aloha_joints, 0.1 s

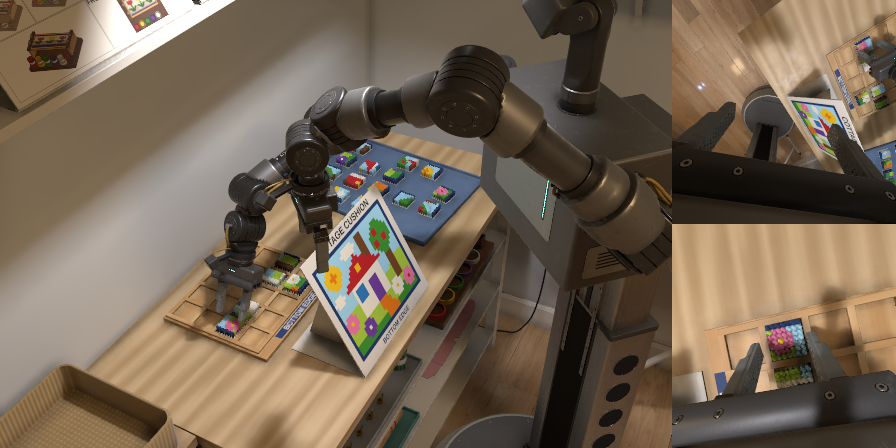R joints 67 32 -93 55 -43 3 -113, 678 -288 66, 31 30 -90, 70 -72 0, 53. L joints 136 -13 -139 83 -31 50 -166, 536 -19 435, 0 0 -100, 0 -100 0, 110. Torso joints 845. Base. Camera 786 1043 1330, -21 -76 -61, -96 29 -3
[2.376, -0.233, -2.429, 1.455, -0.537, 0.879, -2.895, 1.00, 1.173, 0.553, -1.615, 0.952, -0.752, 0.050, -1.977, 0.48, 0.845, 0.000, 0.000, 0.000]

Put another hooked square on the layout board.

[2.377, -0.234, -2.428, 1.455, -0.538, 0.879, -2.893, 1.00, 1.173, 0.664, -1.605, 1.119, -0.783, -0.006, -1.945, 0.59, 0.845, 0.000, 0.000, 0.000]
